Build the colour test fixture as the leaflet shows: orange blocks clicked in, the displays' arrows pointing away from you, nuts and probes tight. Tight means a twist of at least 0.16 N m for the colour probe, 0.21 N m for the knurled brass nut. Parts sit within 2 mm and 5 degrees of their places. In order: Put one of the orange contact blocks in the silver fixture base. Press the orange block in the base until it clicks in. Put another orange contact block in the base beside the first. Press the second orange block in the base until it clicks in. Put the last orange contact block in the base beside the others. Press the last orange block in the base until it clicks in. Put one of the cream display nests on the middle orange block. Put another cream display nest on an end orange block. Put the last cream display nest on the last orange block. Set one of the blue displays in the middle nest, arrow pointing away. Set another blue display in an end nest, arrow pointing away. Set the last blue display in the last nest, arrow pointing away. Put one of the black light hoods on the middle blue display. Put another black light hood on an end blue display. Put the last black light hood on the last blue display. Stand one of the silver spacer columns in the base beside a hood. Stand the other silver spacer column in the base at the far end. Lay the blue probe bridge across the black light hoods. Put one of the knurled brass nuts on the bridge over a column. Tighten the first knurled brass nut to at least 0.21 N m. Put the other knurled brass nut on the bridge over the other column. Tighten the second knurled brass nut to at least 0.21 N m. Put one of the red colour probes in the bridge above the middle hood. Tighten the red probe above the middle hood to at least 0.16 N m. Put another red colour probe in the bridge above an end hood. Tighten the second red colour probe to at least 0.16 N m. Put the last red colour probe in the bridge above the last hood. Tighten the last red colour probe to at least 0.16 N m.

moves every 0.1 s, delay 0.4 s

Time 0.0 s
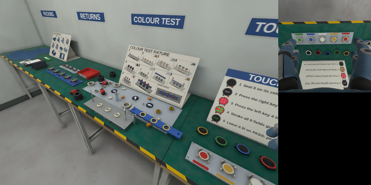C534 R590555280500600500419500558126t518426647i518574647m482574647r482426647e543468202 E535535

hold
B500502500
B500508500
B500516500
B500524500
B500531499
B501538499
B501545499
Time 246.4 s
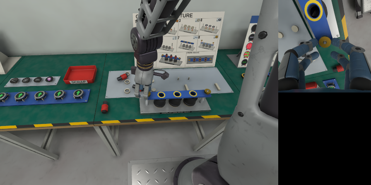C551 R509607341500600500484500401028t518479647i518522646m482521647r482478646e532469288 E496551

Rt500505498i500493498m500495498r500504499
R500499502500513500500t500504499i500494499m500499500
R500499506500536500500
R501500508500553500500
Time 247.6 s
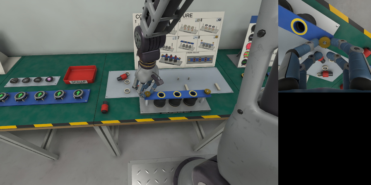C551 R511607344499600500411499454023t518481646i518520646m482511644r482488644e533469290 E496551

R507500496500559500500
R506500495500558500500
R505500494500558501500
R503500492500559501500
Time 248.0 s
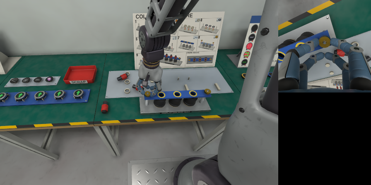C551 R515607344500600500408500540023t518481646i518520646m482507642r482492643e534469290 E496551

R501500492500559500500
R499500492500559500500
R498500492500559500500
R496500493500559500500
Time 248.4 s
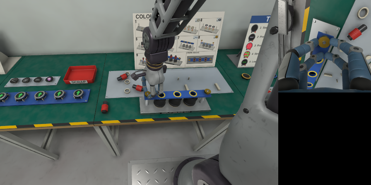C551 R517607341499600500483500599023t519480647i518519646m482507642r482492643e536468287 E496551

R494500494500559500500
R493500495500558500500i500490496
R492500497500558500500
R491500499500559501500
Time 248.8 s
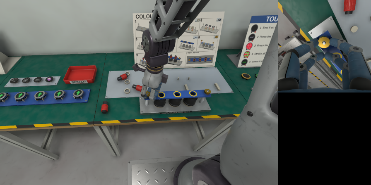C551 R517607338500600500557500582023t518480647i518518646m482507642r482492643e536468286 E496551

R491500501500559501500
R491500503500559500500
R492500504500559500500
R494500504500548500500t500505498i500494498
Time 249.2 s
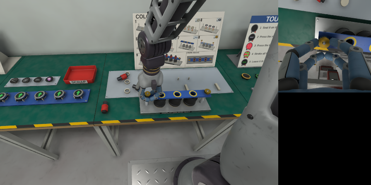C551 R513607336500600500600500509023t518480647i518519646m482507642r482492643e535467285 E496551

R497500503500528500500t500499500i500499500
R500500500500499500500i500499500m500501500r500499500
R504500496500469500500t500498500i500499500
R507500495500451500500i500500499m500502500r500498500
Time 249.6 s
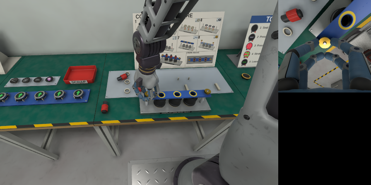C551 R510607337500600500571500430023t518481647i518520646m482507642r482492643e533468285 E496551

R508500496500445500500t500498500i500501499m500502500r500498500
R508500498500444500500t500497500i500503499m500504500r500496500
R508500500500444500500t500497500i500503500
R508500502500444500500t500499500i500501501m500508502r500493502
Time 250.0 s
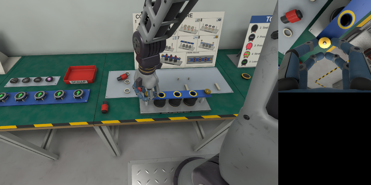C551 R511607336500600500587500451027t518479647i518521647m482508642r482491643e533468285 E496551

R508500503500444500500m500509503r500492503
R507500504501445500500t500501500m500509504r500492503
R506500506501445500500m500507503r500494502
R505500507500444499500r500496501
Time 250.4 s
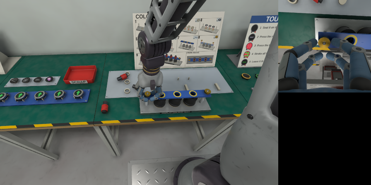C551 R514607336499600500595501532032t518476647i518524646m482512642r482487643e535467285 E496551

R503500508500444499500
R501500509500444500500
R499500508500445500500m500501500
R498500508500445500500
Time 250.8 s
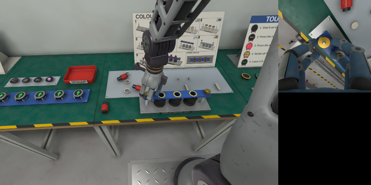C551 R517607338499600500549500587031t518477647i518523647m482521646r482479646e536467285 E496551

R496500507500444500500
R495500506501444500500
R493500505501445500500
R492500504500445500500
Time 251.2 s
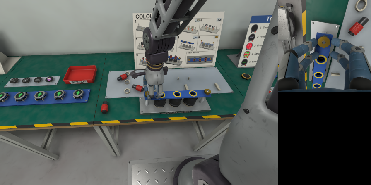C551 R517607342500600500458500591031t518477647i518523647m482523647r482478646e535469288 E496551

R492500503500444500500
R492500500500444500500
R491500498500445500500
R492500497501445500500
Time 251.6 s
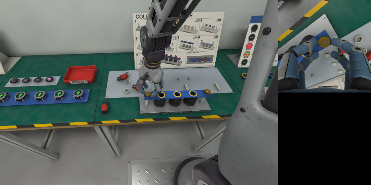C551 R515607344500600500408500539031t518477647i518523647m482523647r482478646e534469289 E496551

R493500496501444500500
R494500494500444499500t500504500i500496500m500496500r500503500
R496500493500445499500t500505500i500495500m500495500r500504500
R498500494500457500500t500505500i500495500m500495500r500504500
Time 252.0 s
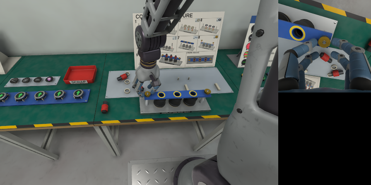C551 R511607344499600500414500449031t518477647i518523647m482523647r482478646e532470290 E496551

R499500497500479501500t500501499i500497499m500498499r500501500
Rt500504498i500492497m500494498r500505498
R500500500500500500500t500508497i500487495m500490496r500510496
Rt500509497i500486495m500490496r500511496
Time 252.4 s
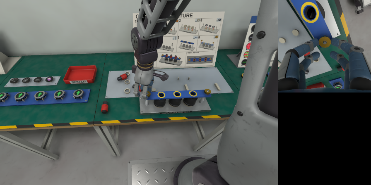C551 R509607342500600500469500405025t518480647i518521647m482520647r482480646e532469289 E496551

Rt500510497i500486495m500492497r500509497
R501499502500513500500t500516494i500476490m500486494r500514494
R502499505500536500500t500525488i500464481m500477487r500522487
R504500507500552500500t500527486i500461478m500476485r500523485
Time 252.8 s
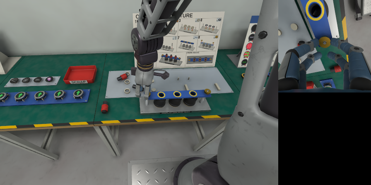C551 R509607341500600500479500402023t518481646i518520646m482510643r482489643e532469288 E496551

R506500507500557500500t500528486i500460478m500476486r500524486
R507499506500558500500m500477486
R508499504500558500500
R508499502500557500500
